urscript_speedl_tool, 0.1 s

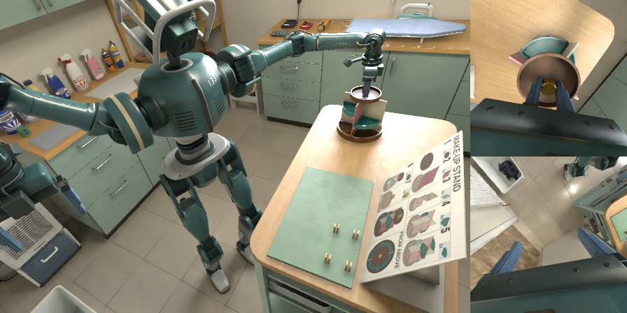R -420 394 308, 0 100 0, 79 0 61, 110. L 447 611 1009, 1 100 0, 33 0 94, 26. Base. Camera 1667, -10 65 75, 99 14 0

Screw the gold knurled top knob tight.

speedl(in_tool([0.000, 0.000, 0.000, 0.00, 0.00, 0.00]), a=5) # right
rq_move(0) # right
speedl(in_tool([0.000, 0.000, 0.000, 0.00, 0.00, 0.00]), a=5) # left
rq_move(159) # left
set_base([0.000, 0.000, 0.00])
